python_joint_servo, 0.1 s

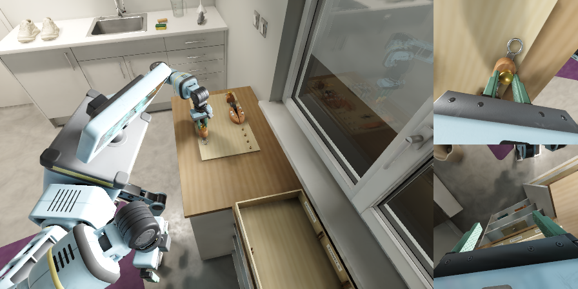R joints 30 119 30 121 -53 94 -139, 362 -353 295, 0 0 -100, 0 100 0, 110. L joints 140 80 -107 125 92 -88 160, 404 380 90, 0 0 -100, -90 -43 0, 28. Torso joints 308. Base. Camera 544 -526 945, -5 67 -74, 100 4 -2
right.servo_j([0.521, 2.071, 0.518, 2.119, -0.920, 1.644, -2.418])
right.gripper.move(0.110)
left.servo_j([2.449, 1.396, -1.869, 2.184, 1.609, -1.538, 2.800])
left.gripper.move(0.028)
torso.move(0.308)
base.move(0.000, 0.000, 0.000)

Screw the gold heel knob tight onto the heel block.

left.servo_j([2.440, 1.396, -1.872, 2.184, 1.601, -1.529, 2.783])
left.gripper.move(0.015)
